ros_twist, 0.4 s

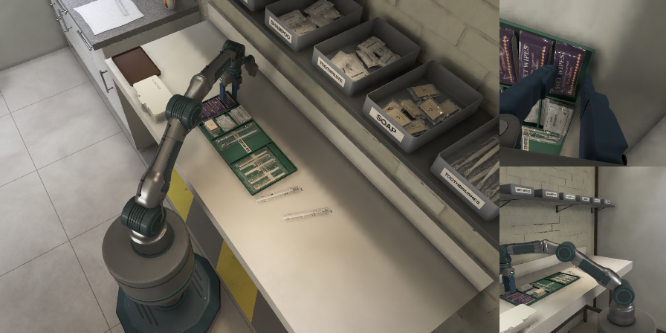R 638 358 31, -3 1 -100, 100 1 -3, 44. Base. Camera -61 -843 1422, 32 49 -81, 84 -55 0

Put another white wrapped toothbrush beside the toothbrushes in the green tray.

twist: {linear: {x: -0.004, y: 0.000, z: 0.043}, angular: {x: 0.00, y: -0.04, z: 0.00}}
gripper: {position: 0.044}
cmd_vel: {linear: {x: 0.000, y: 0.000}, angular: {z: 0.000}}
